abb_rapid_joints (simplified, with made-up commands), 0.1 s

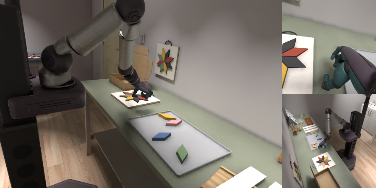R joints 43 55 53 125 47 -44 -40, 512 32 81, 12 25 -96, 90 -45 0, 32, tips 16 14 108, 16 80 109, 6 44 74, -10 41 66, -22 39 59. Torso joints 716. Base. Camera -48 -748 465, 54 76 -35, 83 -55 8
MoveAbsJ [42.8,54.5,53.0,125.1,47.1,-43.7,-40.2], v10, fine, tool0;
g_MoveTo 32.3;
Set_thumb [15.6,14.4,108.3];
Set_index [15.8,79.5,108.7];
Set_middle [6.3,43.9,74.1];
Set_ring [-10.0,40.7,65.7];
Set_little [-21.6,39.4,59.3];
Set_torso [715.5];
Set_base [0.0,0.0,0.0];

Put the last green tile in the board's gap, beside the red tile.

MoveAbsJ [52.7,52.6,51.7,127.1,44.5,-41.4,-38.9], v400, fine, tool0;
g_MoveTo 32.9;
Set_thumb [15.5,14.5,108.3];
Set_index [15.8,79.5,108.8];
Set_middle [6.3,44.0,73.7];
Set_ring [-10.0,40.8,65.6];
Set_little [-21.4,39.4,59.3];
